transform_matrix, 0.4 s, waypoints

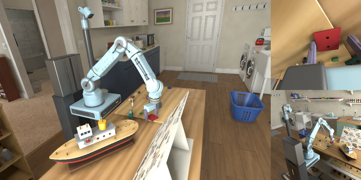R 583 -38 866, 1 1 -100, -46 -89 -1, 71. Base. Camera 840 -836 1390, -40 83 -39, 91 41 -6
matrix: 0.887 -0.463 0.006 0.583 -0.463 -0.887 0.009 -0.038 0.001 -0.010 -1.000 0.866; gripper: 0.071
base: 0.000 0.000 0.000

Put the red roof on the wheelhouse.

matrix: 0.890 -0.456 0.003 0.582 -0.456 -0.890 0.001 -0.038 0.002 -0.002 -1.000 0.862; gripper: 0.031
